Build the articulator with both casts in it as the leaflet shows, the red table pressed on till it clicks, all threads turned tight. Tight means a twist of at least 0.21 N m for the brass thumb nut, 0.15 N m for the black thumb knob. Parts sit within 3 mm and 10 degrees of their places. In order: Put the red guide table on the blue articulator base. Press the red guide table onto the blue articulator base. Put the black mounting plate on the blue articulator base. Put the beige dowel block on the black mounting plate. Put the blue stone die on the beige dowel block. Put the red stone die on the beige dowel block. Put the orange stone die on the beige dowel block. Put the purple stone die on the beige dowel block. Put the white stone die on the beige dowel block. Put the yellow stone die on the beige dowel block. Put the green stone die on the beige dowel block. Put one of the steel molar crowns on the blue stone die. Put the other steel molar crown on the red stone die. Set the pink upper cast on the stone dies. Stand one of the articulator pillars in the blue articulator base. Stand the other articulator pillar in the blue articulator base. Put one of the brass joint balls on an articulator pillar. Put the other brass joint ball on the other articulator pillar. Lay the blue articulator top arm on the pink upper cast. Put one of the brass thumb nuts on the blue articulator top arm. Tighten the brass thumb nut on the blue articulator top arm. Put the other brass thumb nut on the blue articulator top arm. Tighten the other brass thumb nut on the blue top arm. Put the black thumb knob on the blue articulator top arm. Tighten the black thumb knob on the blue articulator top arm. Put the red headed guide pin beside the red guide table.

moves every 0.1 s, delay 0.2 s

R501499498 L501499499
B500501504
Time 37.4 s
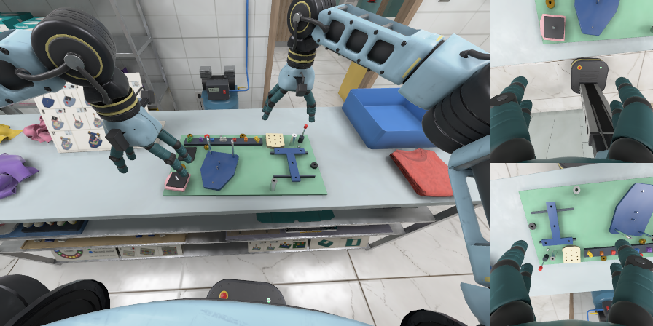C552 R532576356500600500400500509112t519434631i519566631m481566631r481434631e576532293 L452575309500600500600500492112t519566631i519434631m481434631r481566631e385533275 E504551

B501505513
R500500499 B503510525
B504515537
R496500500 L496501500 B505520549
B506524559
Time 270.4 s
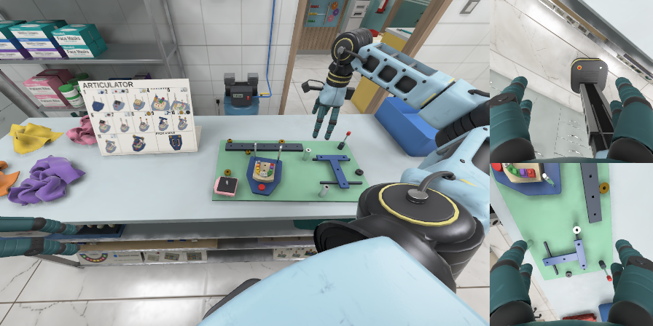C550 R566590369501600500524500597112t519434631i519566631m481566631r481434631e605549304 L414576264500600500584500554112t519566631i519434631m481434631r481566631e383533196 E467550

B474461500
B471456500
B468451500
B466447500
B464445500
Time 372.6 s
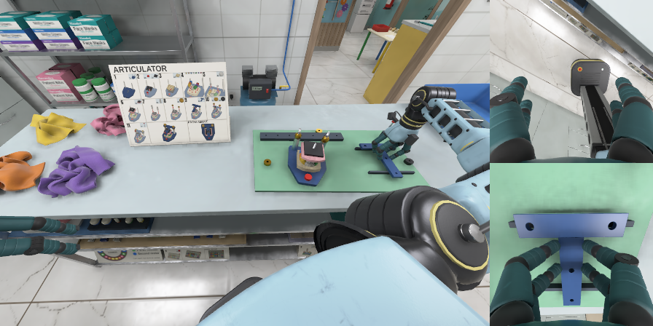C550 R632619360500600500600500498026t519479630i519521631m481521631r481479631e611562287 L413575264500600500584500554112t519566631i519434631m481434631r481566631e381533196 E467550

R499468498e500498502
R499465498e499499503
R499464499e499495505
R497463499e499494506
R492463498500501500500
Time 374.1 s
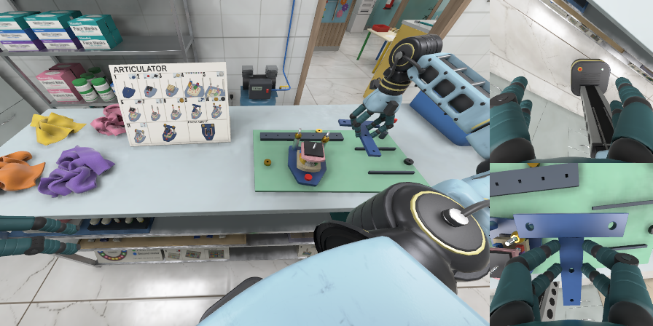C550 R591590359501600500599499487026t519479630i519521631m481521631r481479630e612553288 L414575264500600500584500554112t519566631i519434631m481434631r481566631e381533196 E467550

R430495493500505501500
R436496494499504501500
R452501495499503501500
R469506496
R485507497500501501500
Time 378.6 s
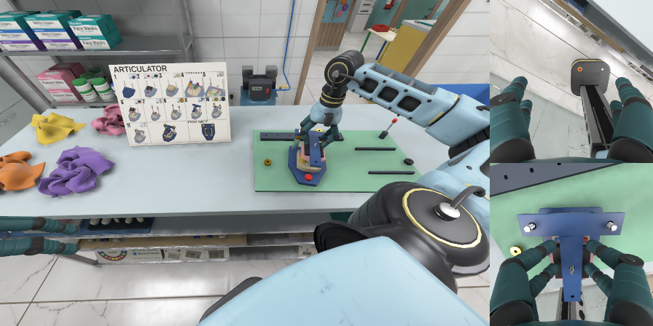C550 R559597357500600500598500478038t519473631i519527631m481527631r481473631e607552298 L414575264500600500584500554112t519566631i519434631m481434631r481566631e381533196 E467550

hold
hold
hold
R499491498500499500500t500501500
R495484497500496500500
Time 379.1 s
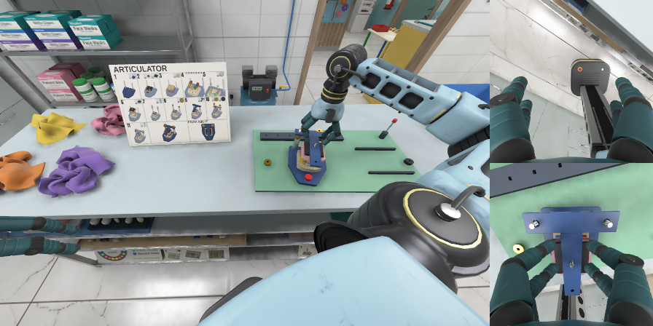C550 R559595357500600500598500478039t519472631i519527631m481527631r481473631e607551298 L414575264500600500584500554112t519566631i519434631m481434631r481566631e381533196 E467550

R481486494501485500500
R465496491500473500500
R450509489500462500500
R442519488500457500500
R440527487500455501500
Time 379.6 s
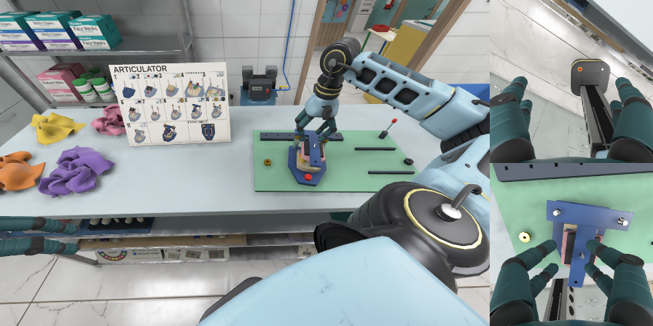C550 R549592355501600500600499505038t519473631i519527631m481527631r481473631e604551304 L414575264500600500584500554112t519566631i519434631m481434631r481566631e381533196 E467550

R443532488500457501500
R454541490500465501500e478504524
R467547493500475501500e483505518
R482543495500485501500e490505511
R492534497e496505505
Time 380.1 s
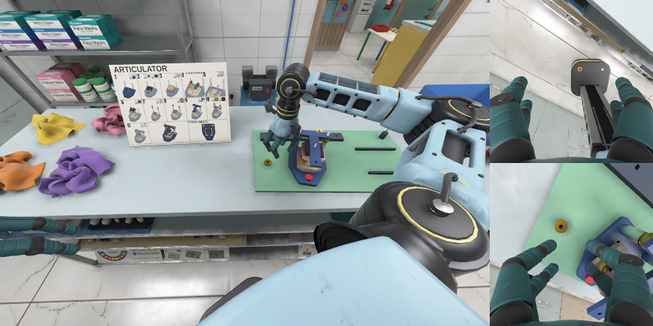C550 R528608351501600500581499558038t519473631i519527631m481527631r481473631e595553315 L414576264500600500584500554112t519566631i519434631m481434631r481566631e382533196 E467550

R498519498
R500509499501500501500
hold
hold
hold
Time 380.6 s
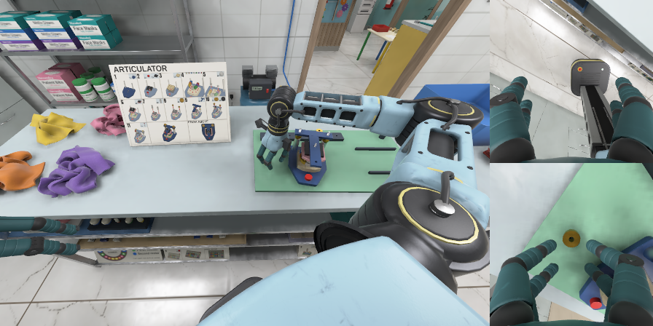C550 R525616351500600500577500563038t519473631i519527631m481527631r481473631e593554316 L414575264500600500584500554112t519566631i519434631m481434631r481566631e381533196 E467550

R500505499
R500511499
R500515499
R501516499
R501511499
hold
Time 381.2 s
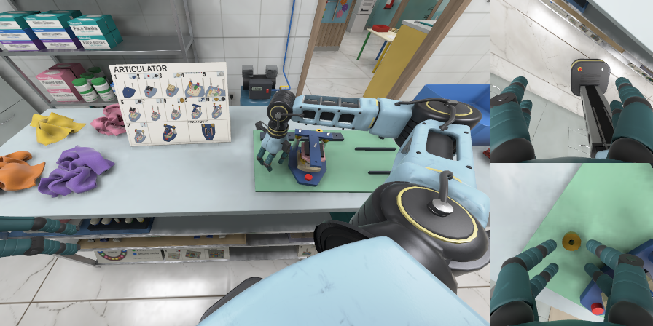C550 R525620351500600500578500563038t519473631i519527631m481527631r481473631e593555317 L414575264500600500584500554112t519566631i519434631m481434631r481566631e381533196 E467550

hold
hold
Rt500507500i500494500m500495501r500505501
Rt500512500i500488500m500489501r500511501
Rt500508500m500489500r500511500
Rt500506500i500495500m500494500r500505500
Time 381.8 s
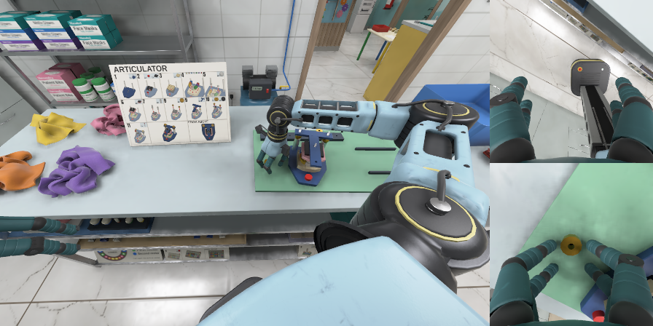C550 R525622351500600500578500563033t519476631i519525631m481525631r481475631e593555317 L414575264500600500584500554112t519566631i519434631m481434631r481566631e381533196 E467550

Rt500503499i500497499m500498499r500502499
Rt500507498i500491497m500493498r500506498
R500500499t500511496i500484494m500487495r500512495
Rt500513495i500481493m500485494r500515494
hold
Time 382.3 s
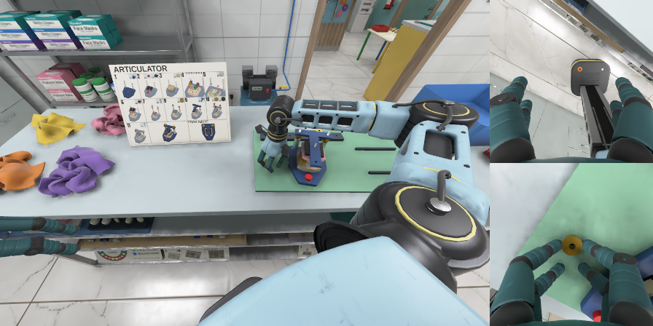C550 R525622351500600500578500563023t519482632i519521632m481515630r481485630e593555317 L414575264500600500584500554112t519566631i519434631m481434631r481566631e381533196 E467550

Ri500480493
Rr500505498
Ri500481493
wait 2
R500492499
R500485499
R500476499
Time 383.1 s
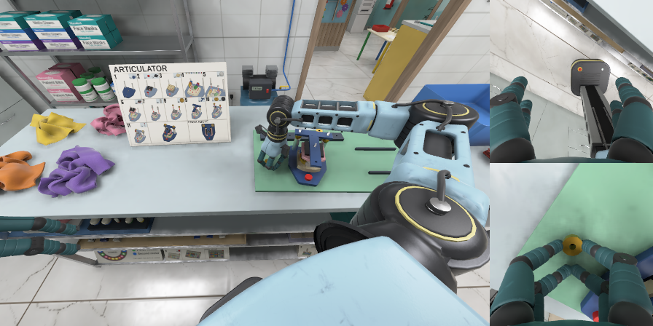C550 R525622351500600500578500563021t519483631i519520631m481506627r481493627e593555317 L414575264500600500584500554112t519566631i519434631m481434631r481566631e381533196 E467550

R500471499
R500468499
R501467499
R503465500500499500500
R507465501500496500500
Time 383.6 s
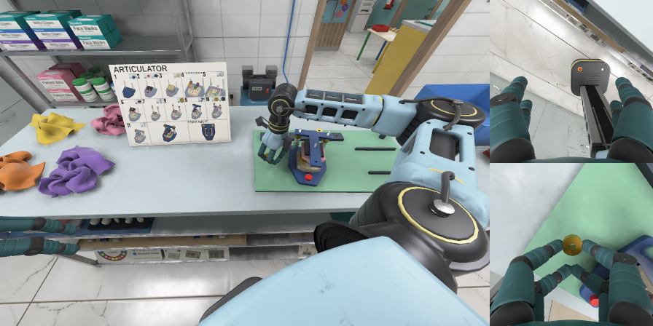C550 R525611351500600501578500563021t519483631i519520631m481506627r481493627e594553316 L414575264500600500584500554112t519566631i519434631m481434631r481566631e381533196 E467550

R517464504500490500500
R531466507500483500500
R547472512500474500500
R560480516500466499500
R568485519500462499500
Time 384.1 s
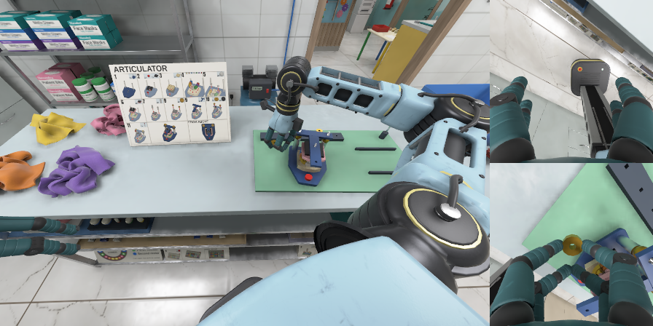C550 R532596353499600501568500573021t519483631i519520631m481506627r481493627e599551311 L414575264500600500584500554112t519566631i519434631m481434631r481566631e382533196 E467550

R570488520500460499500
R570488520500459499500
R569489520500459499500e511503483
R565490519500462499500e508503488
R558491517501466499500e505503493
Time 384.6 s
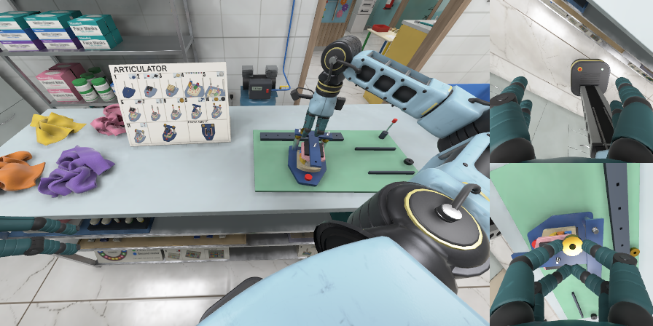C550 R561590361499600500518500598021t519483631i519520631m481506627r481494627e606551300 L414575264500600500584500554112t519566631i519434631m481434631r481566631e381533196 E467550

R542498512501474499500e503501496
R527504507501483499500e502501497
R513506503
hold
hold
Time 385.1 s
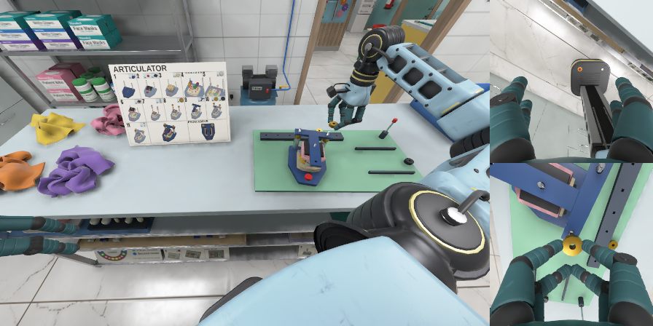C550 R580589367498600500477500597021t519483631i519520631m481506627r481494627e608552297 L414575264500600500584500554112t519566631i519434631m481434631r481566631e381533196 E467550

R500499499500500499500
hold
hold
R495502497501500499500
R491505495
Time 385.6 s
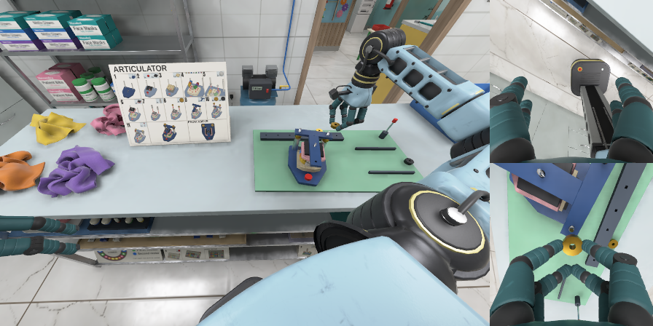C550 R581589367500600500476500597021t519483631i519520631m481506627r481494627e608552297 L414575264500600500584500554112t519566631i519434631m481434631r481566631e381533196 E467550

R490508495
R492509496501500500500
R495509497
R498508498
R500508498
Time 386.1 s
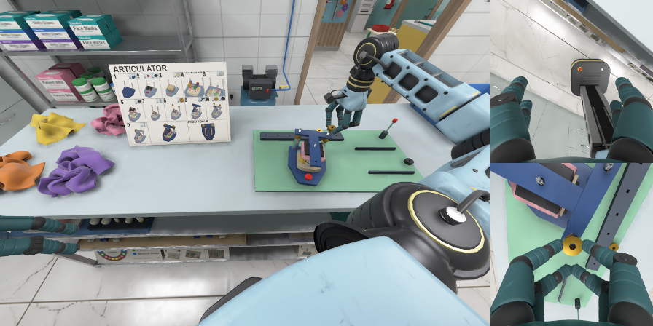C550 R578592366501600501476499597021t519483631i519520631m481506627r481494627e608552296 L414575264500600500584500554112t519566631i519434631m481434631r481566631e381533196 E467550

R500507498
hold
hold
R500500499i501480492
hold
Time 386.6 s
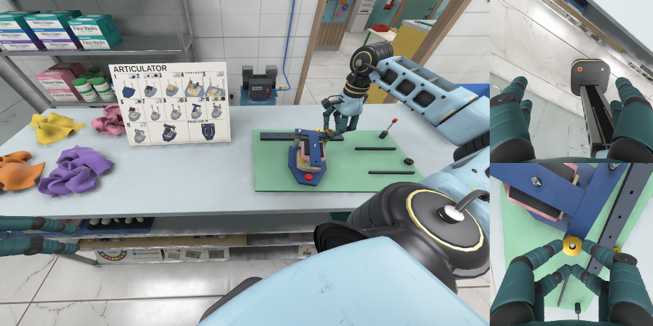C550 R578595366500600502476499597021t519483631i519520631m481506627r481494627e609552296 L414575264500600500584500554112t519566631i519434631m481434631r481566631e381533196 E467550

hold
R500500497500514500500
R500500494500531500500
R500500491500549500500
R499500489500562500500e503502496
R496500489500569500500e503502496
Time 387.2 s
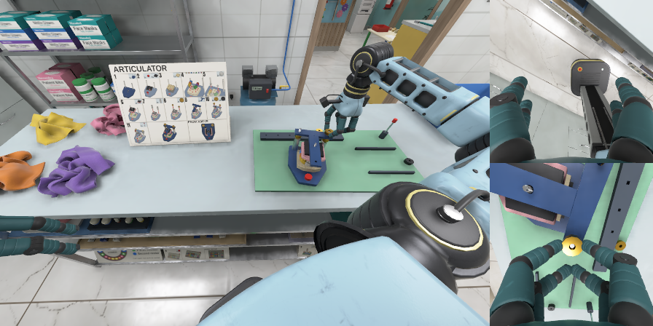C550 R578596365501600501505499600021t519483631i519520631m481506627r481494627e609552295 L414575264500600500584500554112t519566631i519434631m481434631r481566631e381533196 E467550

R494500489500572500500e502502497
R493500491500573500500e501500499
R491500492500573501500e501500501
R490500495500573501500e499500503
R489500497500573501500e498500505
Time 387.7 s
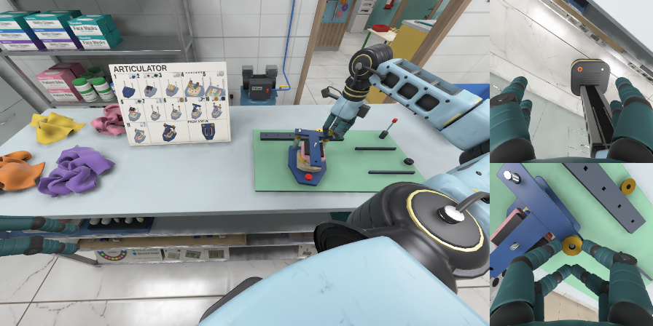C550 R575596361501600500589499545021t519483631i519520631m481506627r481494627e610552294 L414575264500600500584500554112t519566631i519434631m481434631r481566631e381533196 E467550

R489500499500573500500e498500507
R490500501500573500500e497499508
R491500504500573500500e496499509
R492499506500573501500e495499510
R493499507500573501500e495500510
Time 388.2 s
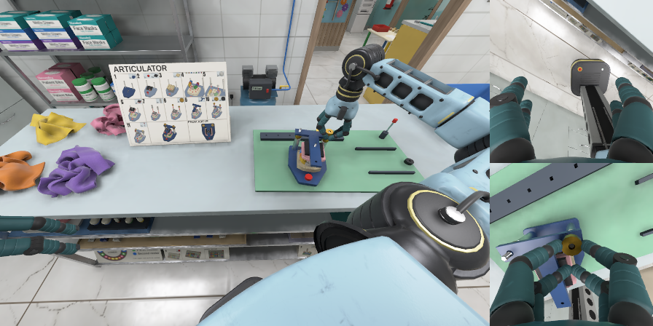C550 R571596361500600499581499441021t519482631i519519631m481506627r481494627e608552296 L414575264500600500584500554112t519566631i519434631m481434631r481566631e381533196 E467550

R495500509500573500500
R498500509500573500500
R500499510500573500500
R503499509500574500500
R505499509500574500500
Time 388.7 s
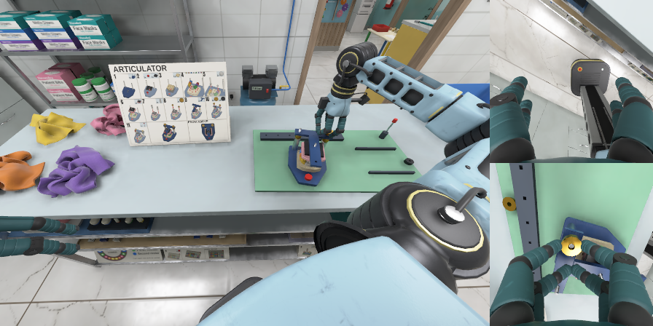C550 R569596366499600500486499401021t519482631i519519631m481506627r481494627e606552300 L414575264500600500584500554112t519566631i519434631m481434631r481566631e381533196 E467550

R507499507500573500500
R508499506500573499500
R510499503500573499500
R511499501500573500500e501503499 Le500500502
R511499499501573500500
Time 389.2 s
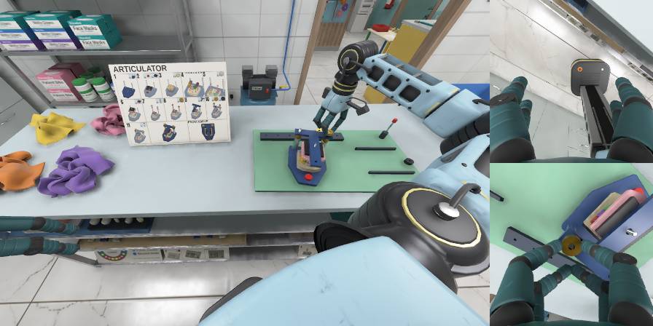C550 R572596369500600500405500467021t519482631i519519631m481506627r481494627e605551301 L414575264500600500584500554112t519566631i519434631m481434631r481566631e381533196 E467550

R511499497501571500500
R509499495500563500500
R507499495500551500500
R504499496500533500500
hold
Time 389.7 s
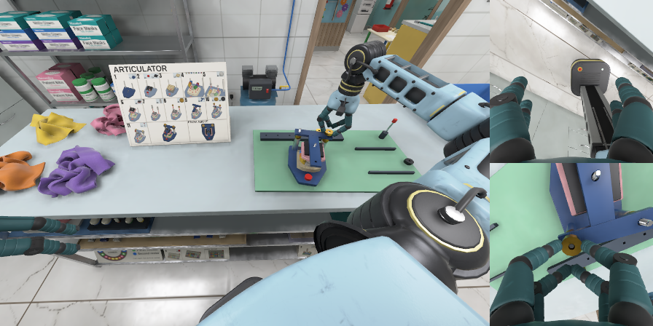C550 R576596369500600500421500561021t519482631i519519631m481506627r481494627e607552299 L414575264500600500584500554112t519566631i519434631m481434631r481566631e381533196 E467550

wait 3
Rt500509497i501486495m500496498r500503498
Rt500503500i500495499m500499500r500501500
Rt500499500i500501500m500501500r500499500
Rt500497500i500503500m500503500r500497500
Rt500495499i500505499m500505500r500495500
Rt500494499i500506499m500512502r500489502
Rt500497500i500503500m500513503r500488503
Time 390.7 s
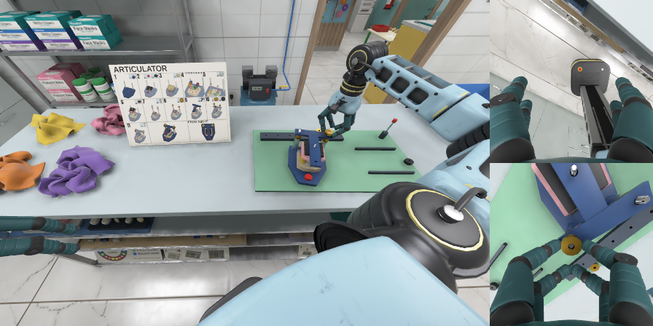C550 R577596369500600500430500571026t519479631i519521631m481508627r481492627e607552299 L414575264500600500584500554112t519566631i519434631m481434631r481566631e381533196 E467550

Ri500500501m500512503r500489503
R500499499500498500500r500492502
R498499500500486500500i500499500
R496500502500470500500m500503501r500497501
R493500502500452500500
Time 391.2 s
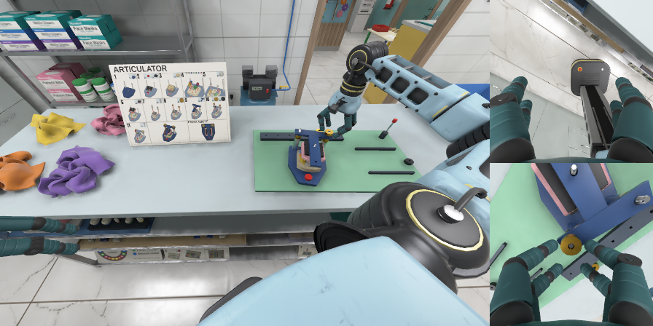C550 R577596369500600500429500570033t519475631i519524631m481522630r481478630e607552299 L414575264500600500584500554112t519566631i519434631m481434631r481566631e381533196 E467550

R490499502500439500500
R488499501500431500500
R488499499500428500500
R489499496500427499500
R489499494501427500500e500502501
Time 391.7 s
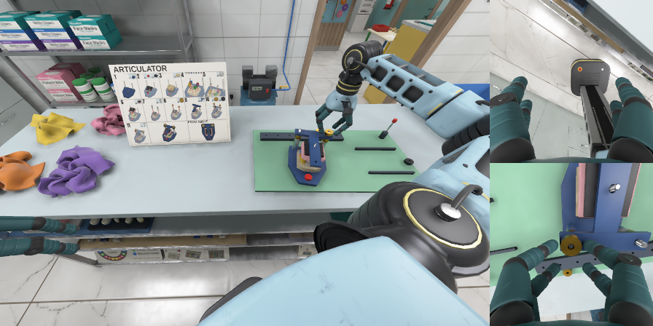C550 R573596370500600500400500499032t519475631i519524631m481524631r481476631e605551301 L414575264500600500584500554112t519566631i519434631m481434631r481566631e381533196 E467550

R491499491501427500500e502502499
R493499490500427500500e503502497
R495499488500427500500e504501496
R497499488500428500500e504501494
R500499487500428500500e505501493
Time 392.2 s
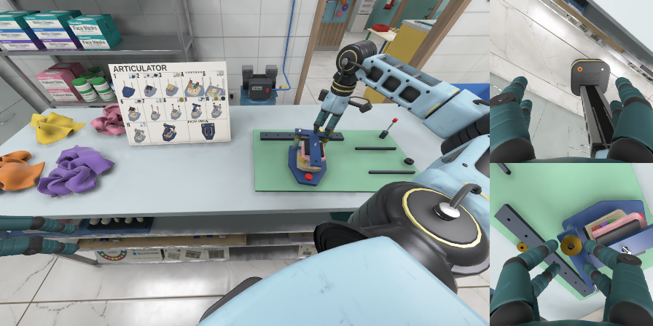C550 R569596367500600500455500411032t519475631i519524631m481524631r481476631e606552300 L414575264500600500584500554112t519566631i519434631m481434631r481566631e381533196 E467550

R502499487500427500500e506501492
R504499488500427500500e505501491
R506499489500427500500e505501491
R508500491500427500500e504501492
R510500493500427500500e504501492
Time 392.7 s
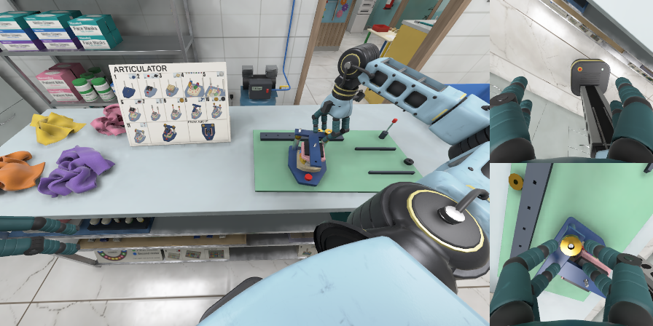C550 R570596363500600500559500419032t519475631i519524631m481524631r481476631e608552296 L414575264500600500584500554112t519566631i519434631m481434631r481566631e381533196 E467550

R511500496500427500500e503501494
R512499498500428500500e502501494
R512499500500428500500e501500497
R511499503500427500500e500500498
R509499505500427500500e498500502
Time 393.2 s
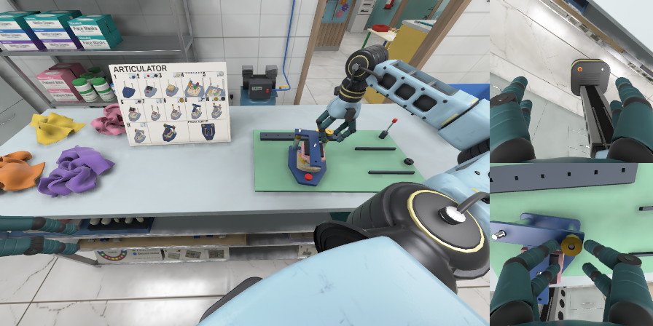C550 R574596361500600500599500514032t519475631i519524631m481524631r481476631e609553294 L414575264500600500584500554112t519566631i519434631m481434631r481566631e381533196 E467550

R508499507500427500500e498501504
R506499509501427500500
R504499510501429500500
R502499509501437500500
R500499506500448499500
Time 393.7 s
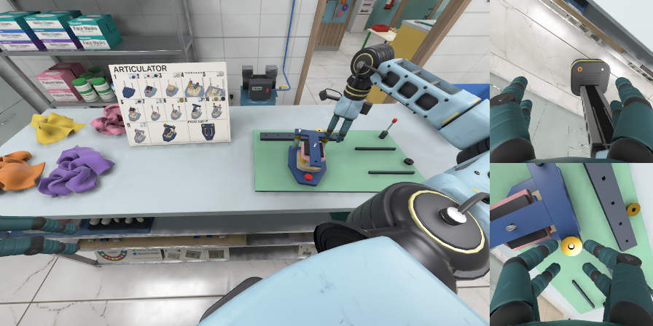C550 R578596364499600500533500594032t519475631i519524631m481524631r481476631e609553295 L414575264500600500584500554112t519566631i519434631m481434631r481566631e381533196 E467550

R499499504500467499500
hold
hold
hold
hold
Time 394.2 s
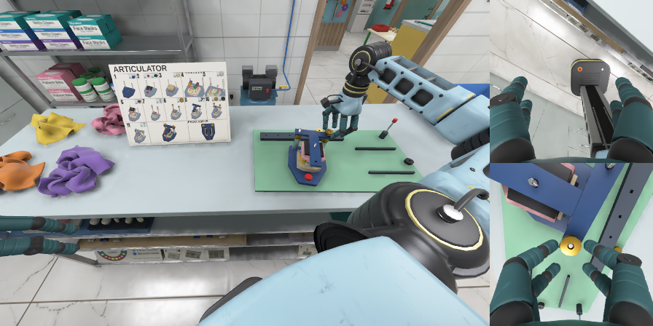C550 R578596367500600500476500597032t519475631i519524631m481524631r481476631e608552297 L414575264500600500584500554112t519566631i519434631m481434631r481566631e381533196 E467550

Rt499505500i500496500m500495500r500505500
hold
Rt500505500i500496500m500495500r500505500
Rt500505500i500496500m500495500r500505500
Rt500502500i500499500m500498500r500501500
Rt500506498i500492498m500492497r500507497
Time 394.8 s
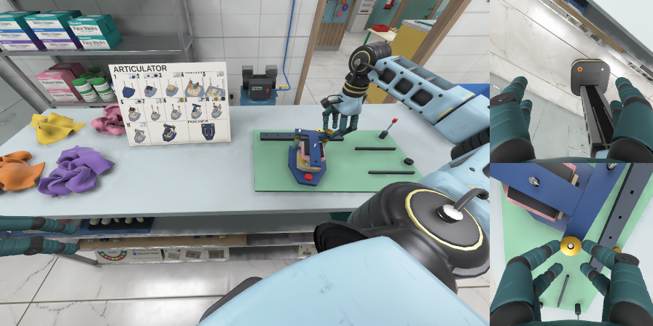C550 R578596366500600500476500597025t519480631i519520631m481519631r481481631e608552297 L414575264500600500584500554112t519566631i519434631m481434631r481566631e381533196 E467550

Rt500510496i500485495m500486494r500514495
Rt500513494i500481492m500482492r500517492
R500499498500502500500i500482493m500487494r500513494
R500499496500514500500t500514495i500481493m500491497r500509497
R500499494500530500500
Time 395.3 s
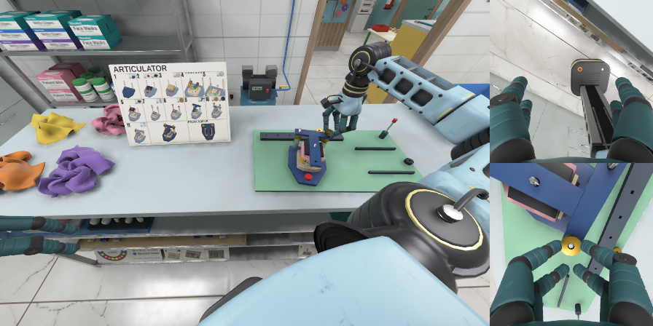C550 R578596366500600500476500597021t519482631i519518630m481506626r481493626e608552297 L414575264500600500584500554112t519566631i519434631m481434631r481566631e381533196 E467550

R500499491501548500500e504502495
R498499489501561500500m500493497e504503493
R496499488501569500500t500513496i500482493m500494497r500506497e504502494
R494499489500572501500t500511497i500483494m500496498r500505498e503501495
R492499491500573501500t500510497i500485494m500497498r500503498e502500497
